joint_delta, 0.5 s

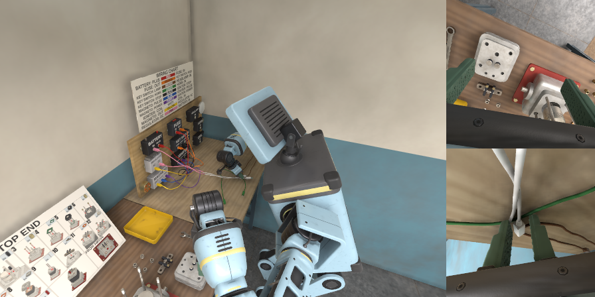R joints 118 59 -111 124 94 -105 -156, 315 -348 20, -43 -38 -82, 67 -74 0, 23. L joints 130 75 -74 130 112 -110 60, 340 336 229, 0 0 -100, -1 100 0, 110. Torso joints 412. Base. Camera 229 747 870, 15 -84 -52, -98 -20 4

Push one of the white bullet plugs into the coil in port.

R500500500500499501500500 B500500500
